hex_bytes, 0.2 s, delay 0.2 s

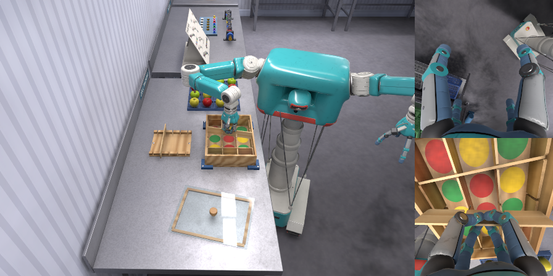R 106 973 1132, 2 100 3, -55 -1 83, 2, tips 0 -8 122, 8 0 122, 0 8 123, -7 0 123. L 700 772 805, 0 100 0, -94 0 34, 126, tips 0 73 123, 73 0 123, 0 -73 123, -73 0 123. Base. Camera 1067, 0 67 74, 100 0 0

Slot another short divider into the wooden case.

7FF8018267F280A726FFF800800800800800800800800800800800800800800800800800800000800800800800800800800800800800800800800800800
